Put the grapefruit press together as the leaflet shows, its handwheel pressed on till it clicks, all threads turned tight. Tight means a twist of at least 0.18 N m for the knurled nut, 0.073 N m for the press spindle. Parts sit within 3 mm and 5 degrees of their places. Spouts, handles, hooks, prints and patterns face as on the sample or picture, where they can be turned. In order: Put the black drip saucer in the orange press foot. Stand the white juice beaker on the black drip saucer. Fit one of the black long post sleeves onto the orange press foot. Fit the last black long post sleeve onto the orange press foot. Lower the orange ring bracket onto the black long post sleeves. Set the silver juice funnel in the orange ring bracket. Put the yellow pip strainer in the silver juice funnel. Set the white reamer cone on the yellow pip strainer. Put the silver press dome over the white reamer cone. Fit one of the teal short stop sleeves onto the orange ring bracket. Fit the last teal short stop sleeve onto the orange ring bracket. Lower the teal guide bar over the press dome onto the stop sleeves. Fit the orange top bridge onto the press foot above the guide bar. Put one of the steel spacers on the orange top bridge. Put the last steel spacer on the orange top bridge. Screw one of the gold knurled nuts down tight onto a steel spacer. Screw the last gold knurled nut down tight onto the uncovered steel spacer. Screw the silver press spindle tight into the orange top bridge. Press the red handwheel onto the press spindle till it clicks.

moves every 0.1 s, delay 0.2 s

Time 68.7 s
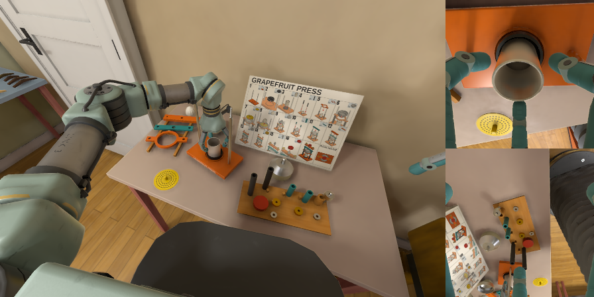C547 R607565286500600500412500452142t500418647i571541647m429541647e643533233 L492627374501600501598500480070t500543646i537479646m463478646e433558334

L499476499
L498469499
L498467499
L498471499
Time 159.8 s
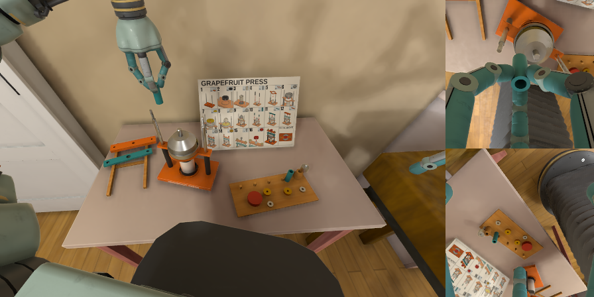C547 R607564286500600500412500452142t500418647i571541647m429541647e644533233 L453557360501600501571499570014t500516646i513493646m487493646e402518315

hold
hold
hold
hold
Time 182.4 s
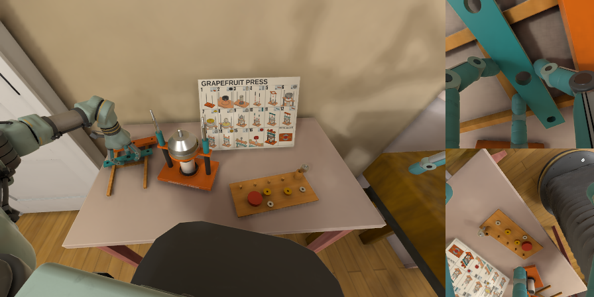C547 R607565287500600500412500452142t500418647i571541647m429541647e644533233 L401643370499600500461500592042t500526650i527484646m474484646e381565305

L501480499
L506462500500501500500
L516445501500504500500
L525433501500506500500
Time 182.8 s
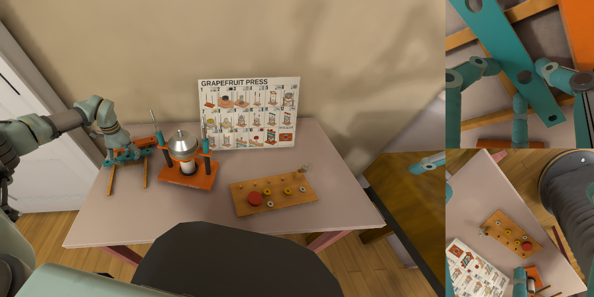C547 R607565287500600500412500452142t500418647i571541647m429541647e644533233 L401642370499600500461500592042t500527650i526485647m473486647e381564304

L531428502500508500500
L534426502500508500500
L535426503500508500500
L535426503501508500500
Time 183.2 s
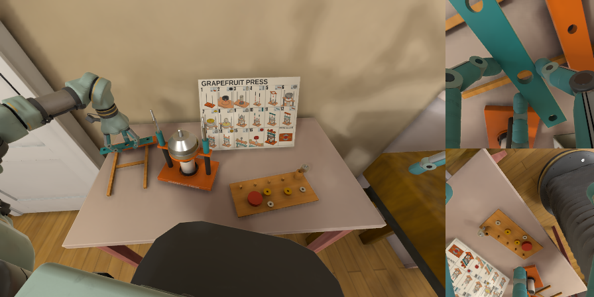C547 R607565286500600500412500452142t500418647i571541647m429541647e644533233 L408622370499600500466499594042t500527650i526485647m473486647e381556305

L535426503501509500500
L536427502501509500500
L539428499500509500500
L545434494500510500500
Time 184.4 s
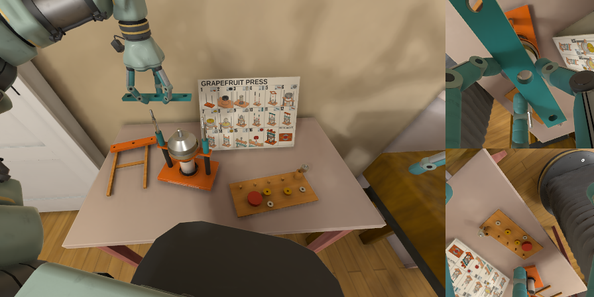C547 R607565286500600500412500452142t500418647i571541647m429541647e643533233 L456566361499600503504497600042t500527650i526485647m473486647e402526318

L509509492
hold
hold
hold
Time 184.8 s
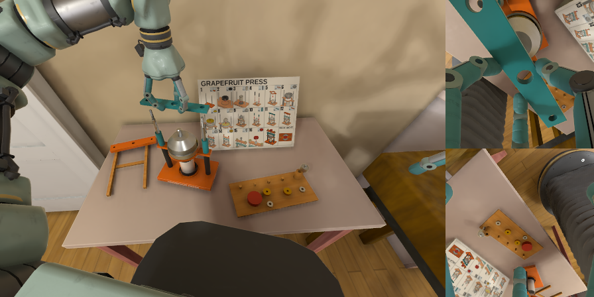C547 R607565286500600500412500452142t500418647i571541647m429541647e643533233 L467568354499600504522496598042t500527650i526485647m473486647e406526321

hold
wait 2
L498499499
hold
L498499499
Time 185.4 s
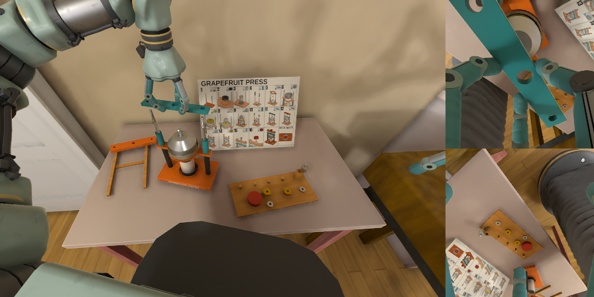C547 R607565286500600500412500452142t500418647i571541647m429541647e643533233 L467569354499600504522497598042t500527650i526485647m473486647e406527321

hold
hold
L498505497503501499500
L497512495505502498500
L497516494
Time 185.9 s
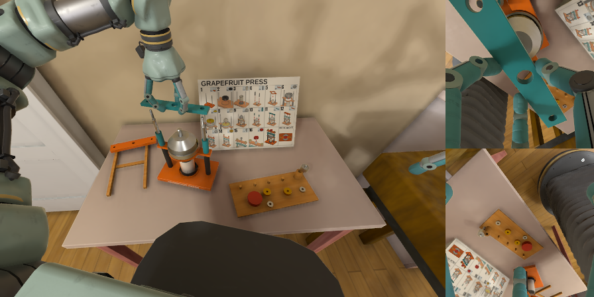C547 R607565286500600500412500452142t500418647i571541647m429541647e643533233 L467569354499600504522497598042t500527650i526485647m473486647e406527321

L497517496
L499517498
L499520499
L500519500
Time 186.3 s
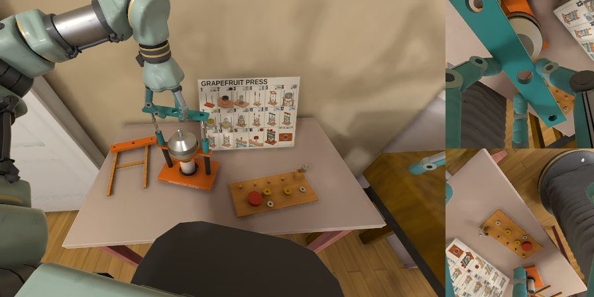C547 R607565286500600500412500452142t500418647i571541647m429541647e644533233 L466574353501600508524492597042t500527650i526485647m473486647e403531320

L499516499
L499512499
L499509499
L499506499
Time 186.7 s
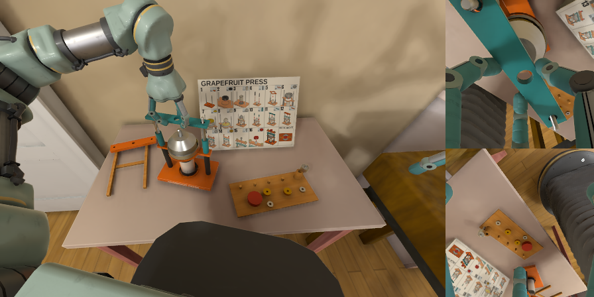C547 R607565286500600500412500452142t500418647i571541647m429541647e643533233 L466580353501600508524492597042t500527650i526485647m473486647e402535321

hold
hold
hold
hold
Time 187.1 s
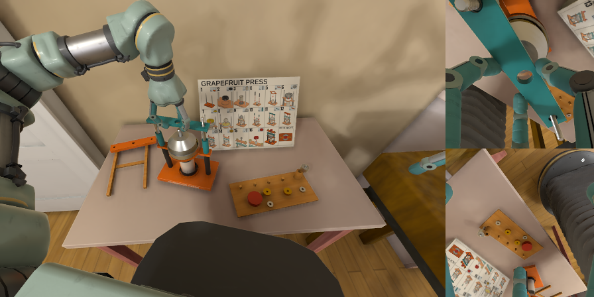C547 R607565286500600500412500452142t500418647i571541647m429541647e643533233 L466583353501600508523492597042t500527650i526485647m473486647e402537321

L499507499
L499516499
L499523500
L500523500501500500500
L500519499
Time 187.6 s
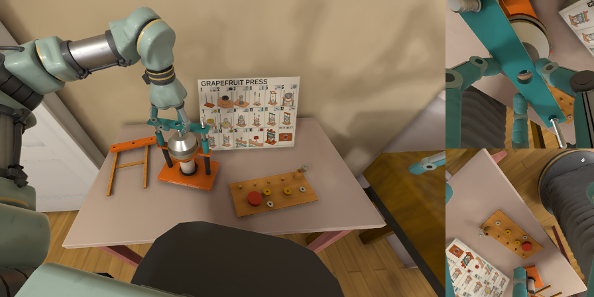C547 R607565286500600500412500452142t500418647i571541647m429541647e643533233 L466587353501600508524492597042t500527650i526485647m473486647e401538321

L500514499
hold
hold
L499500499
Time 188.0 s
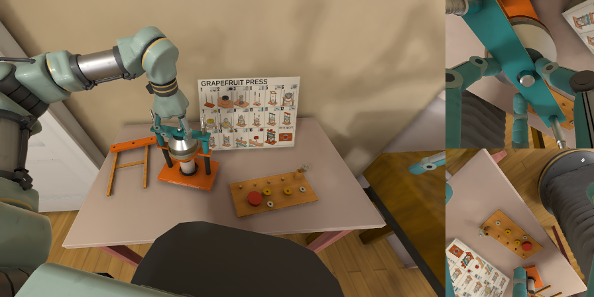C547 R607565286500600500412500452142t500418647i571541647m429541647e643533233 L467593353501600508523492597042t500527650i526485647m473486647e401542322

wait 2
Lt500496499i500499500m500499500
Lt500499500i499500500m501500500
Lt500502500i501500500m499500500
Lt500503500i503500500m497500500
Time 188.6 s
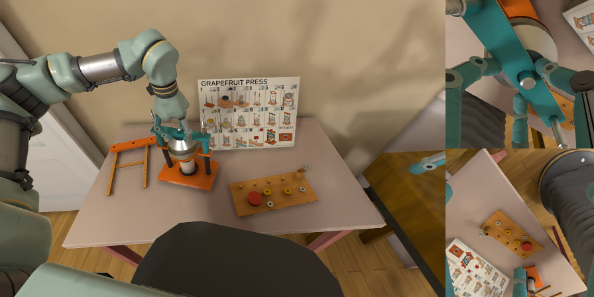C547 R607565286500600500412500452142t500418647i571541647m429541647e643533233 L466594353501600509523491597042t500527650i526485647m473486647e401543322

Lt500504499i504499500m496499500
Lt500509498i508497500m493496500
Lt500515497i513492500m487492500
Lt500514498i513492500m488492500
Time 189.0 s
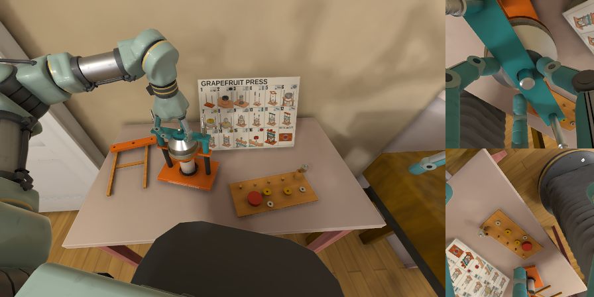C547 R607565286500600500412500452142t500418647i571541647m429541647e643533233 L466594353501600509524491597048t500530650i529484647m471484647e401543322

Lt500507498i507496499m493496499
Li500500499m500500499
L499492499t500499499i497502500m503501500
L499480499
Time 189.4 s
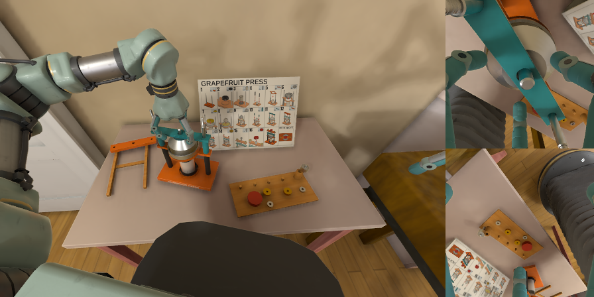C547 R607565286500600500412500452142t500418647i571541647m429541647e643533233 L466594353501600509523491597077t500545647i541476647m459477647e401543322

L489468500
L471461502
L451464505500499500500
L436470508
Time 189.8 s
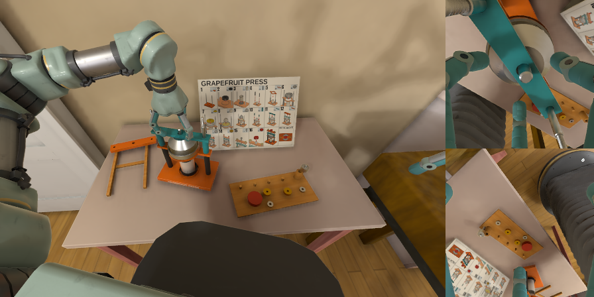C547 R607565286500600500412500452142t500418647i571541647m429541647e643533233 L466589353501600509524491597073t500544646i539478647m462478647e401540321

L429484512499497500500
L428501518499495500500
L434520524499493500500
L442535528499492500500
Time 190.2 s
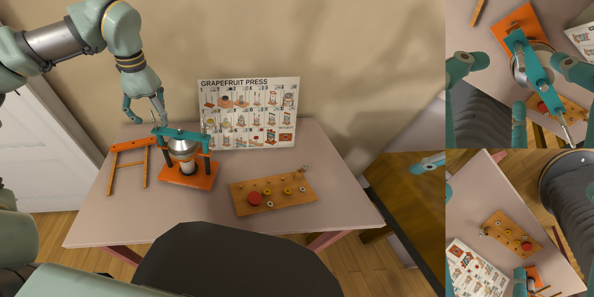C547 R607565286500600500412500452142t500418647i571541647m429541647e643533233 L448579356501600509522491597072t500544646i538478647m462478647e390535312

L448546530499491500500
L452550531499490500500
L453552532499490500500
L454552531499490500500
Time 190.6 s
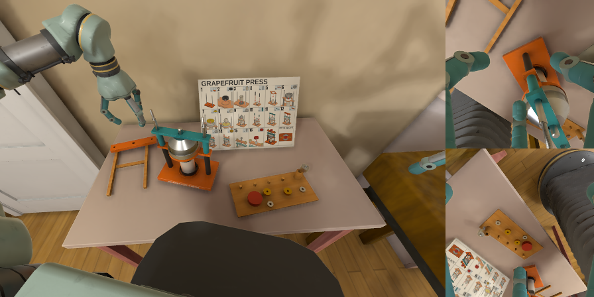C547 R607565287500600500412500452142t500418647i571541647m429541647e644533233 L427588365501600507514493599072t500544646i538478647m462478647e383540306

L456554531499488500500
L461556531499485500500
L467558530498481500500
L476558528498478500500
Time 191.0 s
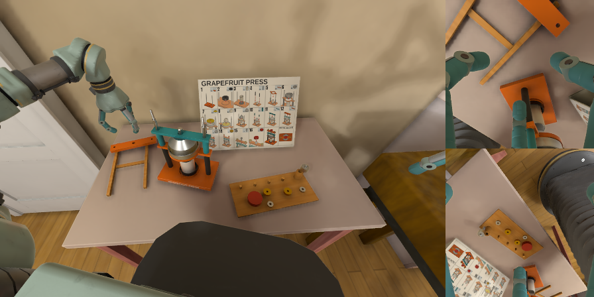C547 R607565286500600500412500452142t500418647i571541647m429541647e644533233 L412606376501600505502495600072t500544646i538478647m462478647e383548308

L484552523498479500500
L491541517499482501500
L496526510499488501500
hold
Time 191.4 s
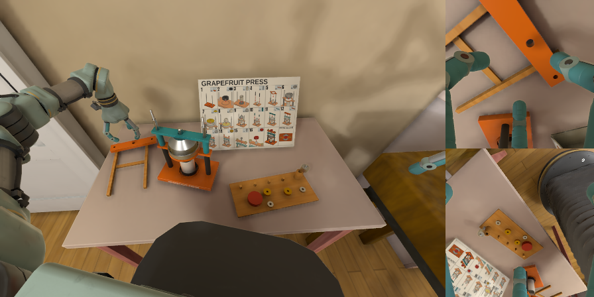C547 R607565286500600500412500452142t500418647i571541647m429541647e644533233 L402626385501600501479499598072t500544646i538478647m462478647e391558315

hold
hold
hold
hold
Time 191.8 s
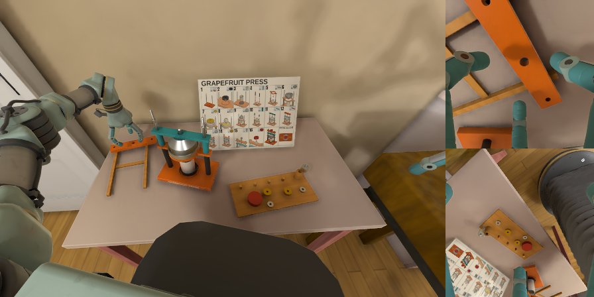C547 R607565286500600500412500452142t500418647i571541647m429541647e644533233 L400633388500600500468500595072t500544646i538478647m462478647e396562318

hold
hold
hold
L501498498
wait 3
L500505499
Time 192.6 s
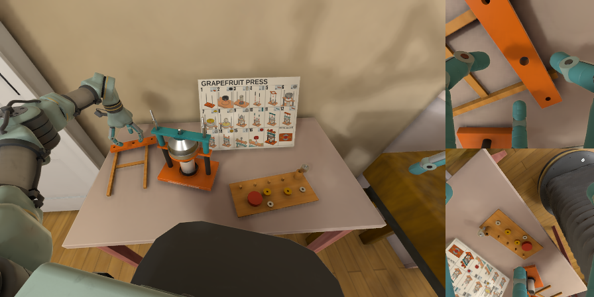C547 R607565286500600500412500452142t500418647i571541647m429541647e644533233 L401633388500600500469499595072t500544646i538478647m462478647e396562318

L499512499500499500500
L499520499
L499523499
L500520499
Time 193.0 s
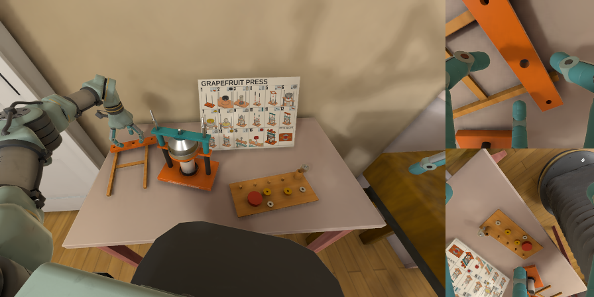C547 R607565286500600500412500452142t500418647i571541647m429541647e644533233 L401635388500600500468499595072t500544646i538478647m462478647e396563318

L500514499
L500507499
hold
hold
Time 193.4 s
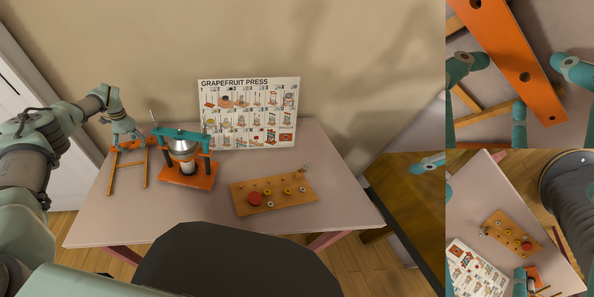C547 R607565286500600500412500452142t500418647i571541647m429541647e644533233 L400642388500600500468500595072t500544646i538478647m462478647e399567319

hold
Lt500491500i494503500m506504500
Lt500496502
Lt500494502i494503500m506504500
Lt500494502i495503500m505503500
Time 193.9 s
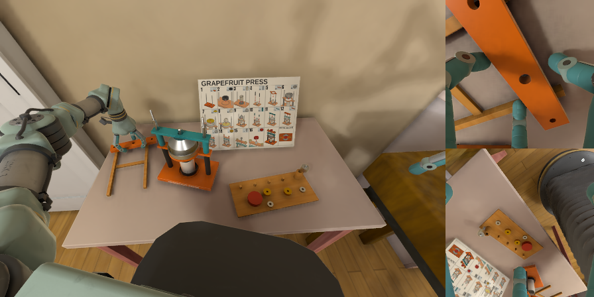C547 R607565286500600500412500452142t500418647i571541647m429541647e644533233 L400643388500600500468500595069t500542647i537479647m463478647e399567319

Lm505503499
Lt500493501m507504499
Lt500492500m505503499
Lt500493500i498502499m503503499
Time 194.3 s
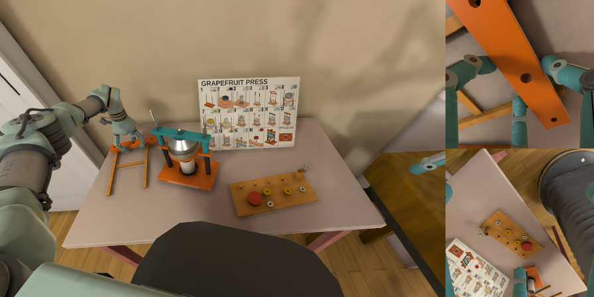C547 R607565286500600500412500452142t500418647i571541647m429541647e644533233 L400643388500600500468500595053t500534649i530482647m470483647e399567319

Lt500492500i497503499m501504499
Lt500492500i496504499m499505500
Li496506498m498506499
Li496508499m497506500
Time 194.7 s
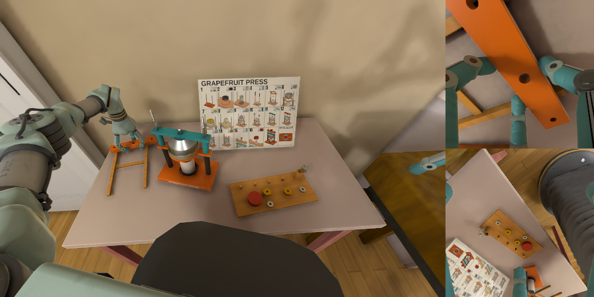C547 R607565286500600500412500452142t500418647i571541647m429541647e644533233 L400643388500600500468499595050t500531651i530481647m472482647e399567319

Li497510498m497506499
hold
L501493498
L502481498
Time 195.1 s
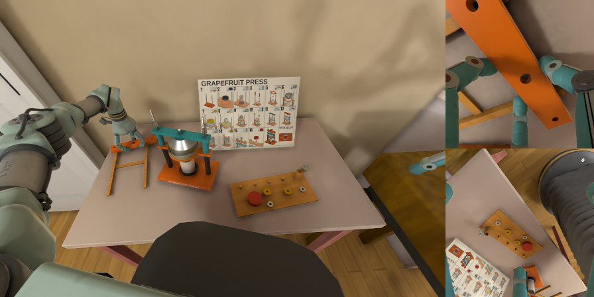C547 R607565286500600500412500452142t500418647i571541647m429541647e644533233 L400642389500600501468499595050t500532652i528482647m470483647e399567319

L511466496
L526452492
L540444487500503500500
L548440484500505500500
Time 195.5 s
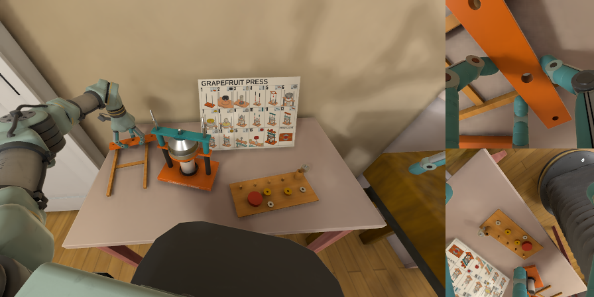C547 R607565286500600500412500452142t500418647i571541647m429541647e644533233 L402636388500600500468500595051t500533652i529484646m469484646e397565318

L549437482500508500500
L549437482500509500500
L548436481499510500500
L548436482499510500500
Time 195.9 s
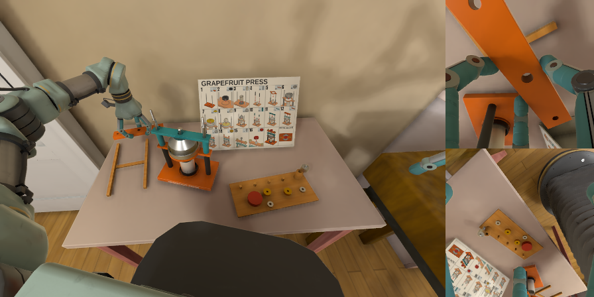C547 R607565286500600500412500452142t500418647i571541647m429541647e644533233 L418617383499600501474499596051t500533652i529484646m469484646e393555317

L547436481499510500500
L547436481500510500500
L547436481500510500500
L547436482500510499500
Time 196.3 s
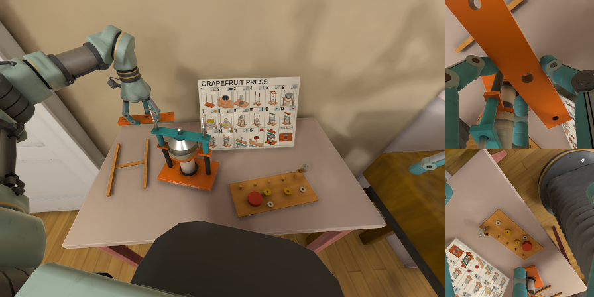C547 R607565286500600500412500452142t500418647i571541647m429541647e644533233 L434596377499600500485500599051t500533652i529484646m469484646e395544317

L548439479500511500500
L548443473500514500500
L547453463499517500500
L545465453499520500500
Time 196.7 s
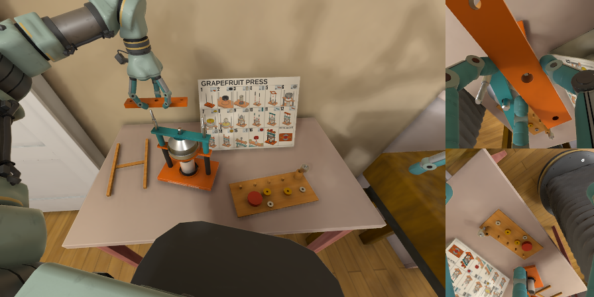C547 R607565286500600500412500452142t500418647i571541647m429541647e644533233 L450576371499600501497499600051t500533652i528484646m469484646e402531320

L537482453499519500500
L526498463500515500500
L513507477500509500500
L505507490
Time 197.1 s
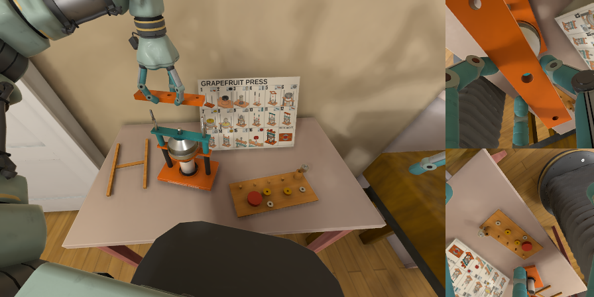C547 R607565286500600500412500452142t500418647i571541647m429541647e643533233 L464565357499600500519500598051t500533652i528484646m469484646e407523320

hold
hold
L499498498500500499500
hold
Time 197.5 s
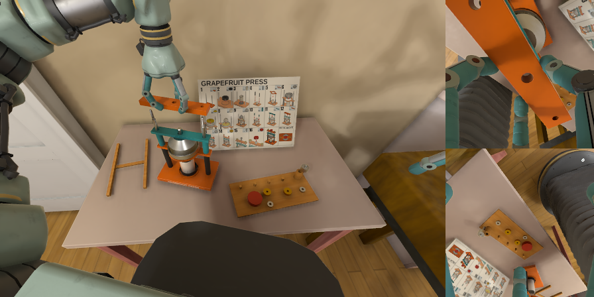C547 R607565286500600500412500452142t500418647i571541647m429541647e643533233 L467568353499600500524500597051t500533652i528484646m469484646e407524320

hold
L498504497503500498500
L497510496506500497500
L497513495506500497500
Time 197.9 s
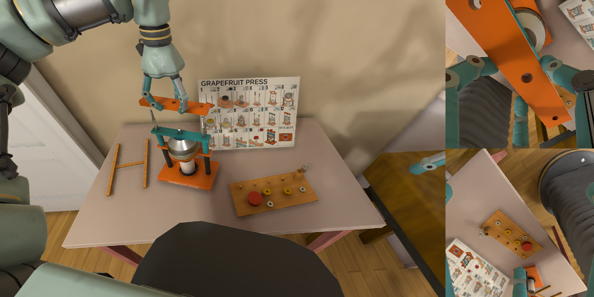C547 R607565286500600500412500452142t500418647i571541647m429541647e643533233 L467567353499600500524500597051t500533652i528484646m469484646e407524320

L497512496
L498509498
L499507499
L500504499
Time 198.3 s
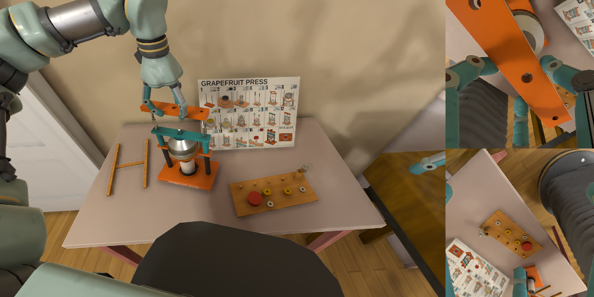C547 R607565286500600500412500452142t500418647i571541647m429541647e644533233 L466572352502600506524494597051t500533652i528484646m469484646e403528319

hold
hold
hold
hold
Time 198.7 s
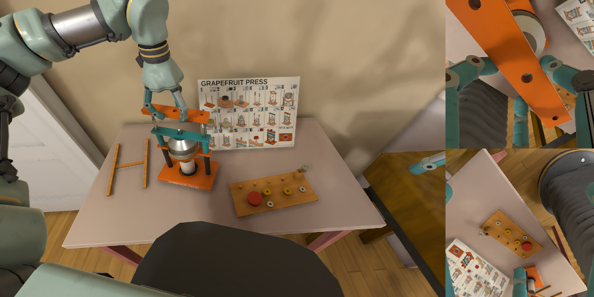C547 R607565286500600500412500452142t500418647i571541647m429541647e643533233 L466574352502600506524494597051t500533652i528484646m469484646e402530320

hold
hold
L498499499
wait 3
L499507499
L500515499500499499500
L500519499
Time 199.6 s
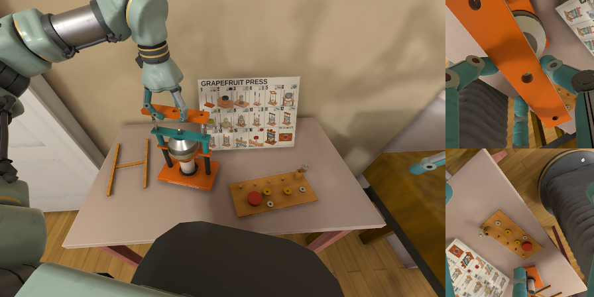C547 R607565286500600500412500452142t500418647i571541647m429541647e643533233 L466574352502600506524494597051t500533652i528484646m469484646e402530320

L500516500
L499509499
hold
hold
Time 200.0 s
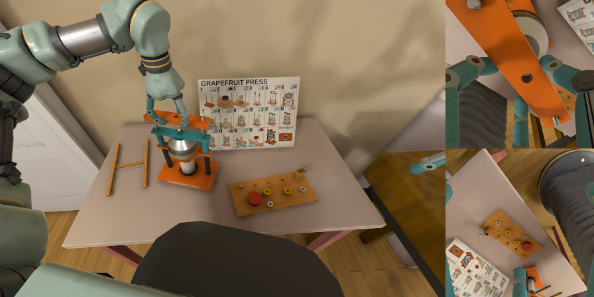C547 R607565286500600500412500452142t500418647i571541647m429541647e643533233 L466580352503600506523494597051t500533652i528484646m469484646e401534320

hold
hold
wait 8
R495508504500501500500t500508500i493496500m507496500 L499499499t500495499i501500500m501499500
R491519511500502500500t500512500i490494500m510494500 L499497499t500499500i499500500m501500500
